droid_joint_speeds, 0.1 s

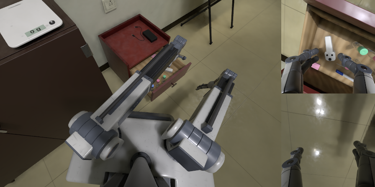R joints 37 73 98 0 -74 -94, 446 -468 63, 0 1 -100, 55 84 1, 126, tips 0 -75 146, 12 74 147, -12 74 147. L joints -32 83 239 -5 -73 9, 656 -182 140, 20 -3 -98, -89 41 -19, 49, tips 0 34 146, 12 -32 146, -12 -32 147. Torso joints 165. Camera 21 4 894, 41 4 -91, 9 -100 0

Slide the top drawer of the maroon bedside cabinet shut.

[0.00, 0.00, 0.000, 0.00, 0.00, 0.00, 0.00, 0.000, 0.000, 0.000, 0.000, 0.000, 0.000, 0.000, 0.000, 0.000, -0.33, 0.08, -0.133, -0.30, -0.28, -0.11, 0.62, 0.000, 0.000, 0.000, 0.000, 0.000, 0.000, 0.000, 0.000, 0.000, 0.000]
